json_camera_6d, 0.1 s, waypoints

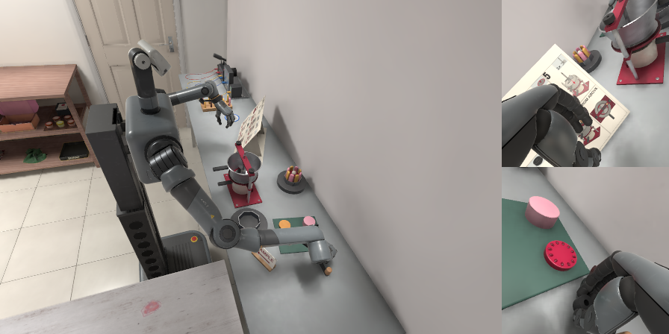R 299 398 1086, -8 73 68, 76 -39 51, 14, tips 17 31 123, 25 63 124, 6 62 125, -14 58 121. L -158 -254 1468, -8 73 68, -90 -34 26, 32, tips 17 -22 123, 26 -71 124, 6 -71 124, -15 -72 121. Base. Camera 1023, 8 -73 -68
{"right": {"position": [0.299, 0.398, 1.086], "rotation": [-0.640, -0.561, 0.525, 0.764, -0.392, 0.512], "gripper": 0.014, "thumb": [0.017, 0.031, 0.123], "index": [0.025, 0.063, 0.124], "middle": [0.006, 0.062, 0.125], "ring": [-0.014, 0.058, 0.121]}, "left": {"position": [-0.158, -0.254, 1.468], "rotation": [-0.421, 0.593, -0.686, -0.903, -0.345, 0.256], "gripper": 0.032, "thumb": [0.017, -0.022, 0.123], "index": [0.026, -0.071, 0.124], "middle": [0.006, -0.071, 0.124], "ring": [-0.015, -0.072, 0.121]}, "base": [0.000, 0.000, 0.000]}

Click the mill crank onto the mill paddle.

{"right": {"position": [0.300, 0.395, 1.084], "rotation": [-0.640, -0.561, 0.525, 0.764, -0.393, 0.512], "gripper": 0.000, "thumb": [0.020, 0.057, 0.112], "index": [0.024, 0.046, 0.118], "middle": [0.006, 0.050, 0.120], "ring": [-0.014, 0.056, 0.121]}, "left": {"position": [-0.158, -0.254, 1.468], "rotation": [-0.425, 0.588, -0.688, -0.901, -0.349, 0.259], "gripper": 0.032, "thumb": [0.018, -0.023, 0.123], "index": [0.026, -0.071, 0.124], "middle": [0.006, -0.072, 0.124], "ring": [-0.015, -0.072, 0.121]}, "base": [0.000, 0.000, 0.001]}
